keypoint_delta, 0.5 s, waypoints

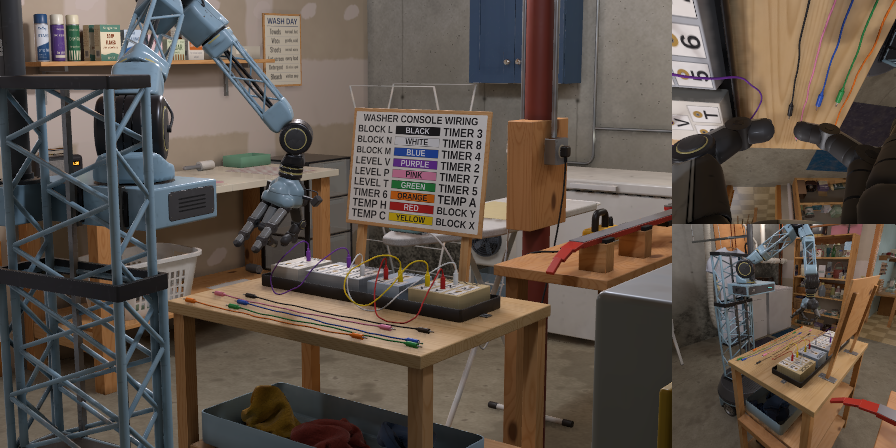R -149 464 2499, -18 98 6, -59 -6 -80, 20, tips 0 -23 158, 30 125 157, 0 21 160, -30 122 159. Base. Camera 607, 0 16 99, 100 1 0

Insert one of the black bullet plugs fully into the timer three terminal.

R432594519480496506480494517t500500500i500500500m500501500r500504496
